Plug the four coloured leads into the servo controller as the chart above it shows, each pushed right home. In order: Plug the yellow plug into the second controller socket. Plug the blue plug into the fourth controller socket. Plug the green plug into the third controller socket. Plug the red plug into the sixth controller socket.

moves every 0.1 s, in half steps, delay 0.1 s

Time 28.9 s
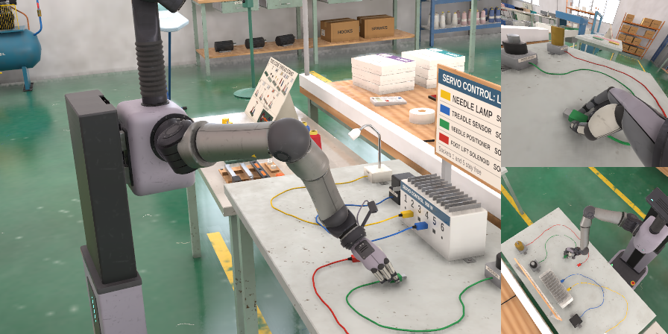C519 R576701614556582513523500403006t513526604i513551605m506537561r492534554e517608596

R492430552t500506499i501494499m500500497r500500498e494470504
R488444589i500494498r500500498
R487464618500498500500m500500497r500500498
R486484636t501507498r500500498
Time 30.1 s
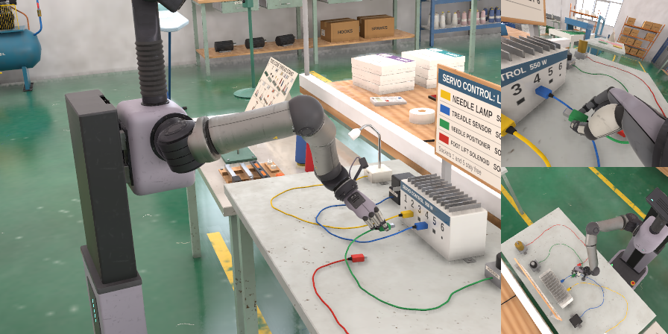C519 R580690662556582514524500403006t513526604i513552605m506537554r492535548e528605629

R565502532t502512496i502488496m500500499
R539500517t502513496i502487495
Rt502515495i503485494
Rt501509498i502490497r500500499
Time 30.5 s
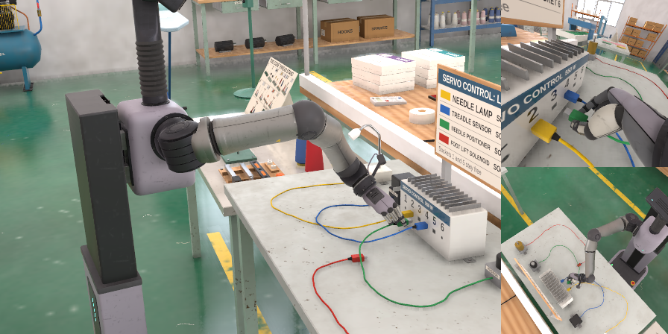C519 R592691669555582514525500403006t514526604i513552605m506538553r492536547e529610636

Rt500506499i501494499
R499498502
Rr500500501
Ri501493498m499500501
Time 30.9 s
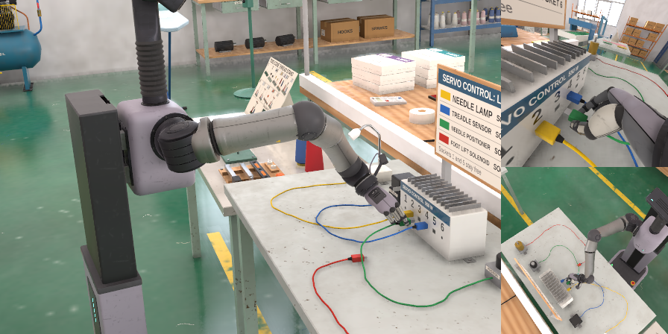C519 R593691669556582514525500403007t513526604i513552606m506537553r492536547e529611637

hold
hold
hold
R506496502499500502500
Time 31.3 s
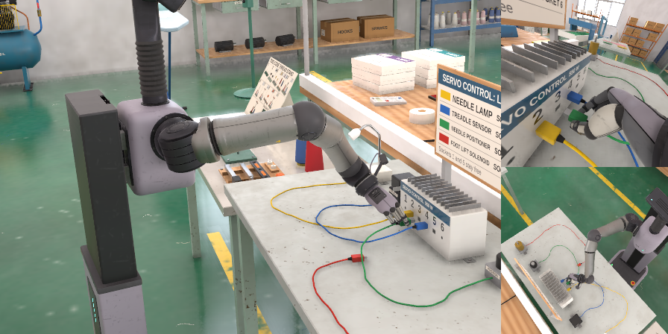C519 R593691669556582514525500403007t513526604i513552606m505537553r492536548e529611637

R513494504500502506500
R518494508
R517496507499502504500
R517498507
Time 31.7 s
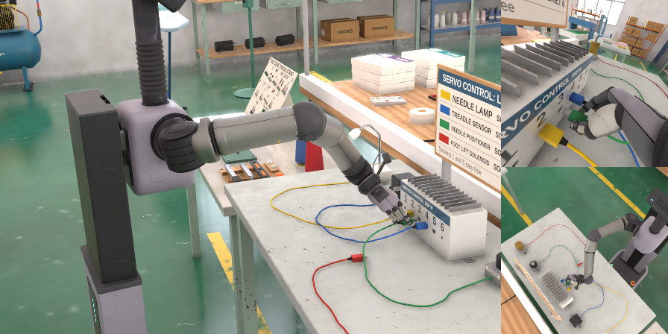C519 R595691669554583514524500403007t513526604i513552606m505537553r492536548e529611638

R515498505
R511498504
Rt502507498
Rt503508498
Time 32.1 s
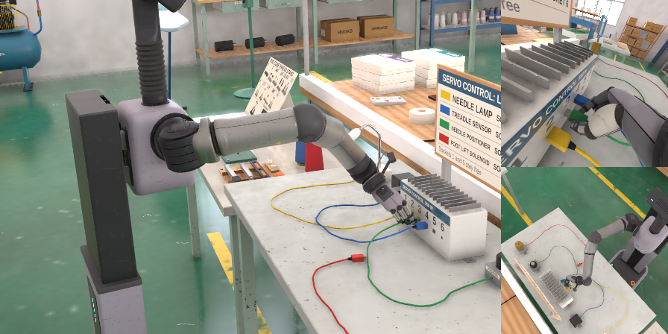C519 R597691670553584513524500403007t512526604i513552606m505537553r492536548e529613639

Rt503509497i501490497
R501498503t503511497i501489496m500500499r500500499
Rt503512496i502487495
R503498503t504521492i504479491m501500500r499500500
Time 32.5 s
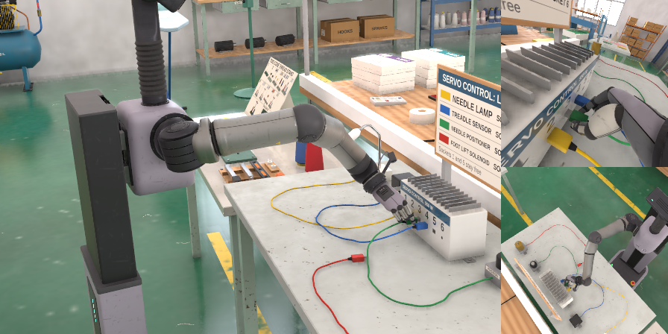C519 R598691670553584513524500403006t513526604i513552605m505537553r492536547e529613640

R506498508500504500500t506532484i507469483m500500501r500500501
R509498511500506500500t506533482i507468481
R513498513500508500500t506533482i507467480r500500499
R515498513500506500500m500501499r500500499
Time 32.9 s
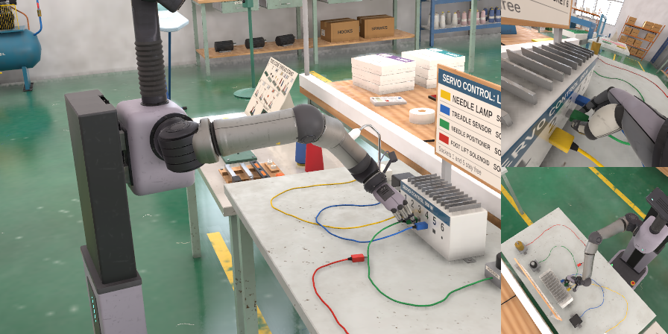C519 R598691670553584512522500403004t513528604i513551605m505537553r491536548e529614641

R517498514500506500500t506532483
R518498514
R522498517501504498500
R520500517
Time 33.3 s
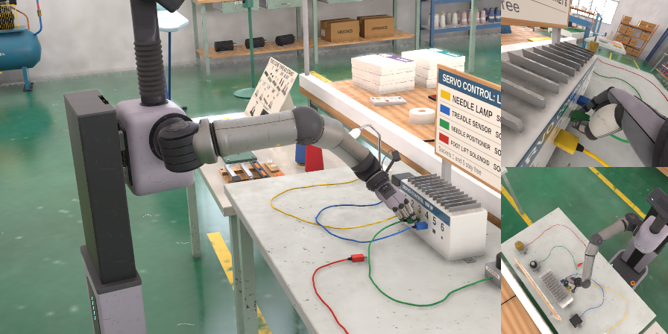C519 R599690671553584510519500402004t511529603i513552605m505538553r491536547e529616643

Rt507531483
R515500513
hold
hold
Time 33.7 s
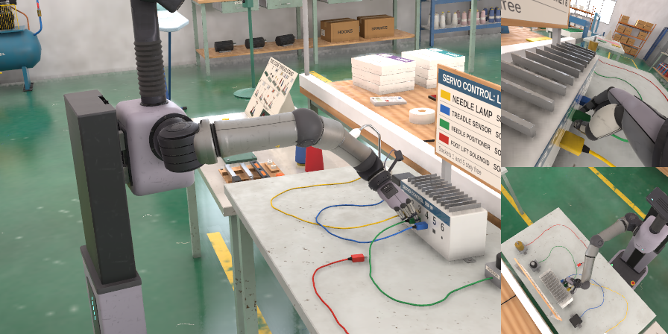C519 R601691672554584509517500401003t509530603i513553605m505538552r491536547e529617645

R503498505t506523490i506472487
R497498501t502508497i502490497
R496498501t500499500i500501500
Rt500498500i500502500
Rt500497500i500502500
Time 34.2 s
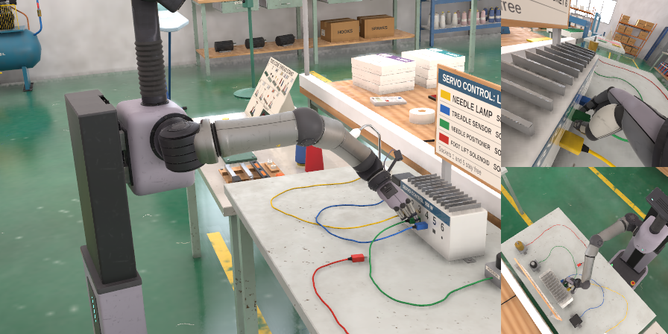C519 R600691672554584509517500401005t509529603i512555606m505538552r491536547e529616644

R496496499t500496500i500502500
R488484498t501493501i500504500m500499504r500499504
R477470495t502493501m500500505r500498505
R459460485t502493501m500500505r500498506
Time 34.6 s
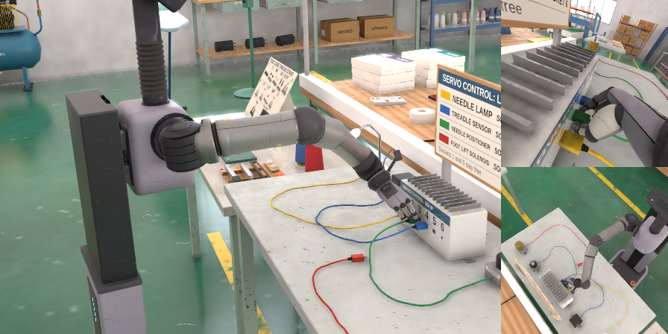C519 R600690672554584510518500402011t509525603i512559606m505538553r491536548e529615644

R440460472500502500500t502495501m500500505r500499505
R419474453501504498500m500499502
R403492437m500500502r500500502e492458422
R391506427501504498500t501500500m500500502e489466417
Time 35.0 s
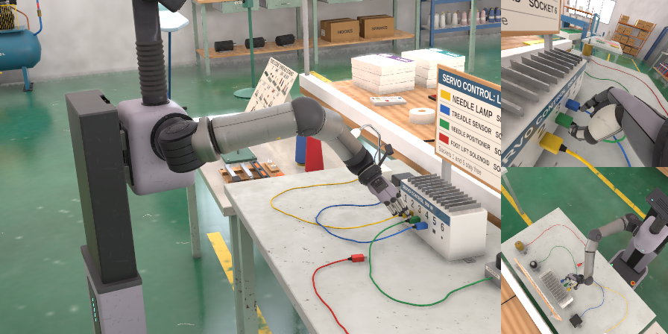C519 R592685668554583509517500401019t512518604i512561606m505537559r492534554e529607637

R385514421501506498500e487476416
R383516420
R383518420499506497500m500500501
R388518424499506497500
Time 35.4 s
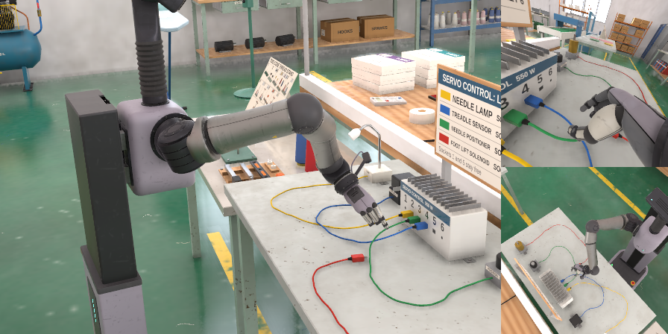C519 R575686655556583508514500401019t512518604i512561606m505537561r492534555e527603623

R397522429
R420530447501504498500
R448538466
R472530483
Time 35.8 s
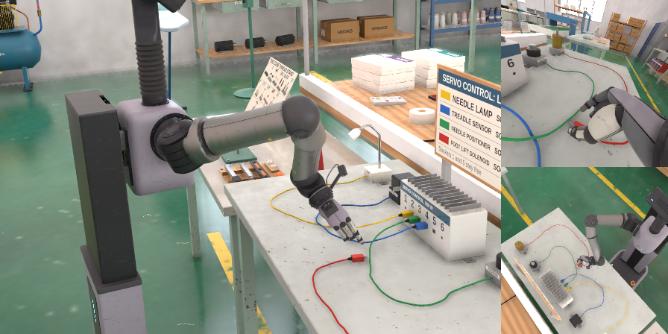C519 R559690644557582507512500401019t512518604i512561606m505537562r492534555e525602614

R487518494
hold
hold
hold
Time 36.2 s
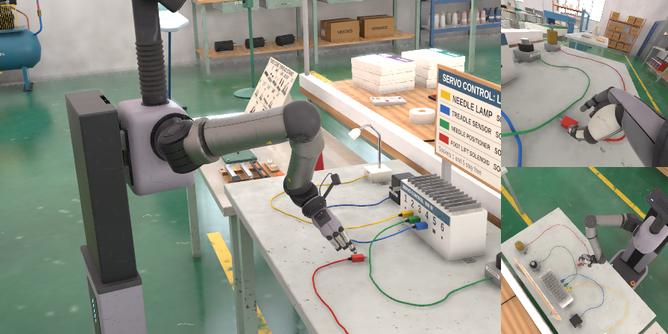C519 R555694642557582507512500401019t512518604i512561606m505537562r492534555e525604614

R506508502
R514518502
R520530504
R520534504t500504500i500494499
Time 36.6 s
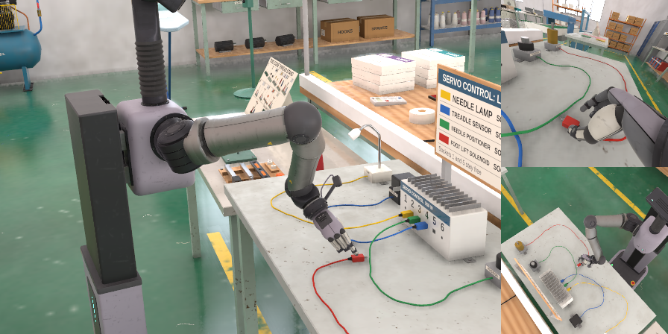C519 R557695642557582507511500401019t512518604i512561606m505537562r492534555e525605614

R515534505i500493499
R508530502t500504500i500494500
R504520501t500504500i500496500
Ri500496500
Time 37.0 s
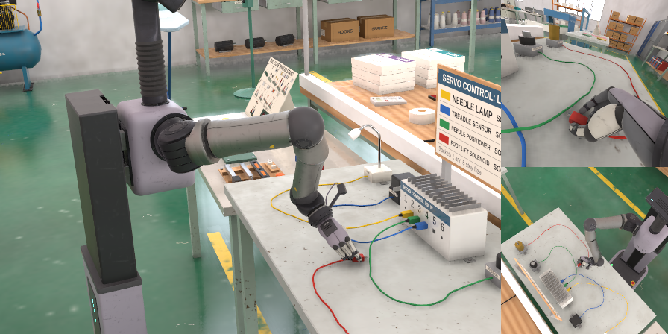C519 R559701642557582507511500401012t513522604i513555605m505537562r492534555e527609617

Rt500504500i501495500
Ri501495500
Rt499504500
Rt500505499i501494498
Rt501512497i502489496m500499498r500500498
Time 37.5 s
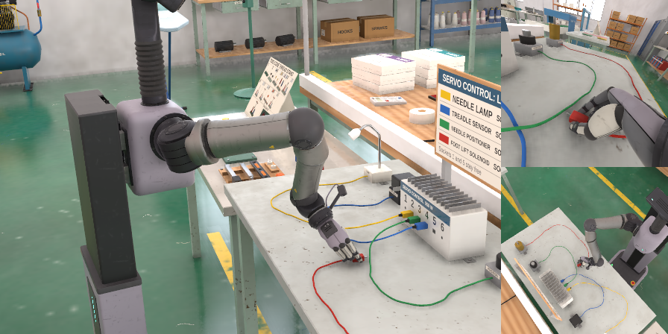C519 R559701642557582507512500401008t513524605i513552606m505537562r492534555e527609618

R496502501t501517494i502484493m500500497
R484500499i502485494r500500497
R468498496t501518494i503484494m500500497
R454492494r500500498
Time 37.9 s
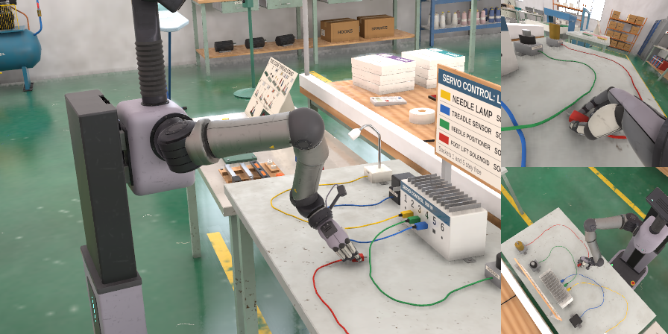C519 R559702642557582507512501401006t514525604i513550605m505537559r492534553e527609617

R449482494m500500497r500500498
R457460497t500512497i500488496r500500498
R475440498t501507498i499493497m500500498r500500498e483466467
R512432495500496500500m500500498r500501498
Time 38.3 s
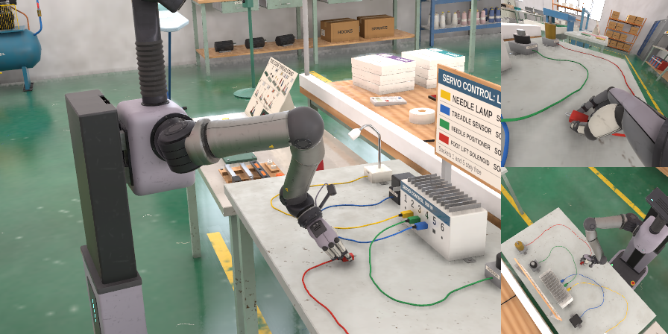C519 R552699641557582507512500401006t513525604i515550605m505537556r492534550e526608616

R549436491500490500500i501492498m500500498
R586454486498486499500t501508498m500501498r500501499
R612472485498484499500
R624488487498484499500
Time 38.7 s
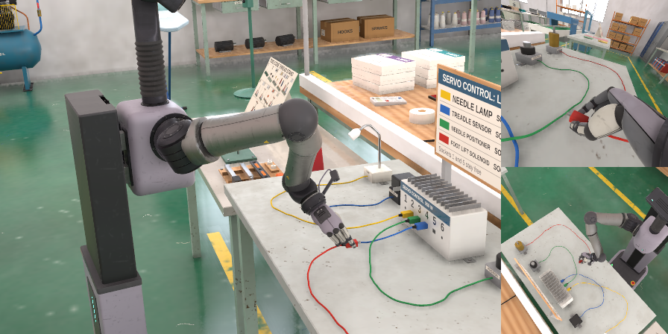C519 R557690640557582509515500401007t513525604i513551606m506537554r491535549e523601609

R627496490500484500500t501509498i501491497r500501499
R628500495t501511497i502489496
R628504501t501512497i502488496r500501499
R622508508t501514496i502487495
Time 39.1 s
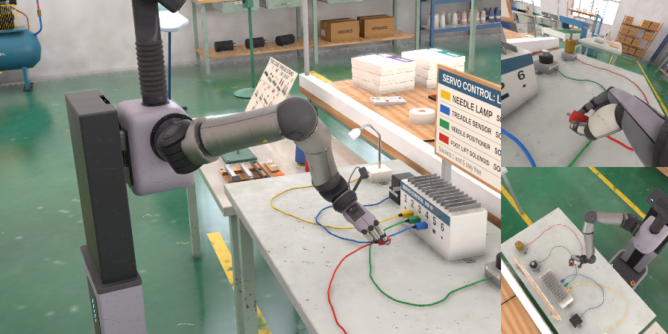C519 R577689638556582513523500403007t513525604i513550606m506538553r491536548e523601609

R611510513t502516495i503485494
R589508512t502517494i503483493
R566506511
R540504507
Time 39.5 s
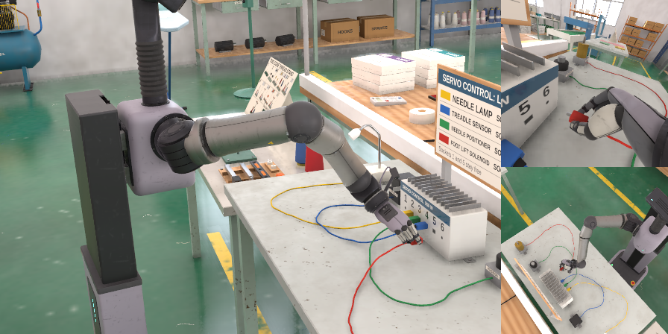C519 R596690639555582514524500403006t513525604i514550605m506538553r491536547e526606616

Ri503484494
Rt501512497i502489496m500500499
Rt501508498i501493498
hold
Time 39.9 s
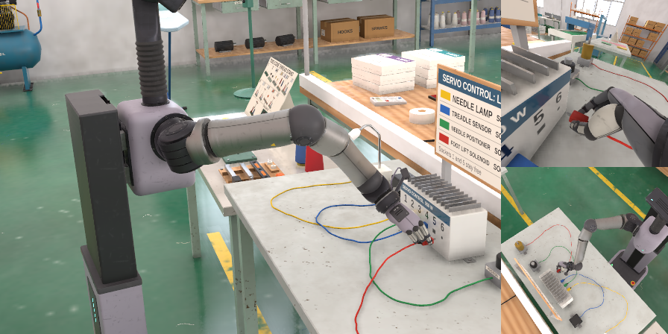C519 R601691640555582514524500403006t513525604i513550605m506538553r491536547e527608619

Rt501508498m500500501
hold
hold
hold
R507496504499498502500
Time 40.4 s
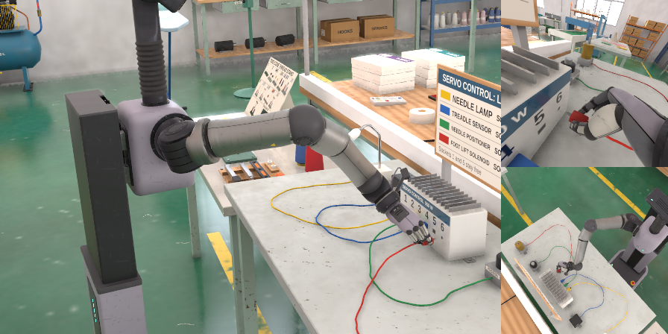C519 R601691640556582514525500403007t513525604i513551606m506538553r491536547e527608619

R515494507
R521494507499498504500
R519496506
R517496506
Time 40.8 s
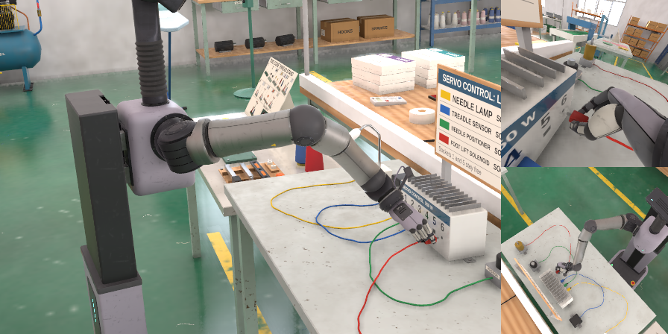C519 R603691641555583514525500403007t513525604i513551606m506538553r491536547e528608620

R517498506
R513496504
hold
Rt502509498i502490497
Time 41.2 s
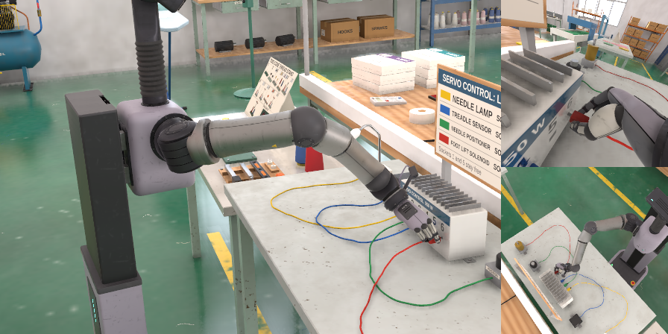C519 R606691641554583514526500403007t513525604i513551606m506538553r491536547e528610622

Rt502511497i502488496
Rt502513496i502487495
Rt503514496i503485494m500500499
R503498505500502500500t504524491i505476489m500499500
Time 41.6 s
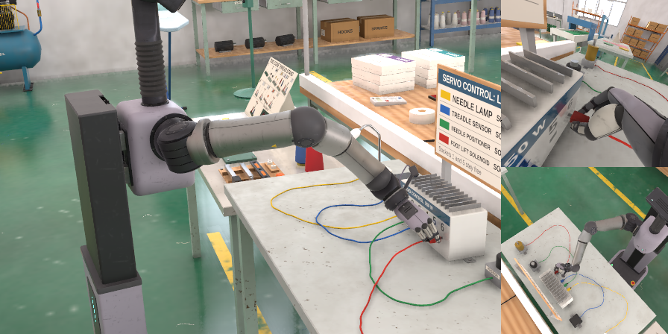C519 R606690641554583514525500403007t512525604i513551605m506538553r491536547e528610622

R505498510500506500500t506534483i507467480
R508500513500508500500t506534482i507466479
R510500516500508500500t506534482m500501500
R514498515500506500500
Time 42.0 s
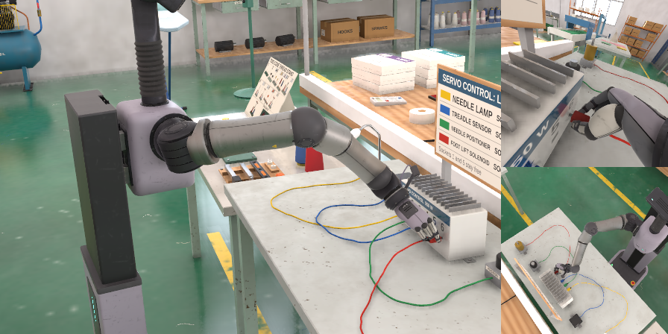C519 R607690641554583512522500403004t512527604i513551605m506537553r491536547e529611624

R516498516501504498500
R518498516501504498500
R520500517
R519500519501502498500t509531484
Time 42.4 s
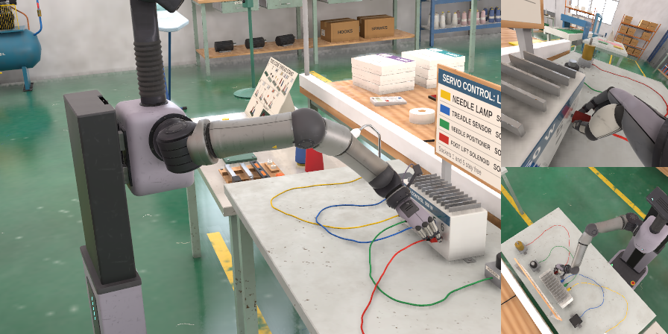C519 R607690642554583510519500402004t510528603i513552606m506538553r491536547e529612626

hold
hold
Rt507532483m500500499
hold
hold
